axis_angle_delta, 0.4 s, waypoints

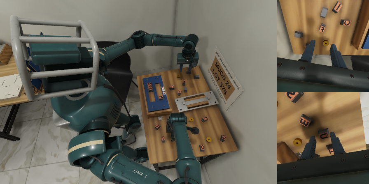R 377 -160 52, 1 0 -100, -29 -96 0, 37. L 563 182 132, 0 1 -100, -95 30 1, 39. Base. Camera 246 -364 856, 0 55 -84, 97 -22 -14

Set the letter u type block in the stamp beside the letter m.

right position: -0.1 0.0 -2.8; rotation: -0.01 0.00 1.00 3.4
left position: 0.0 0.0 0.0
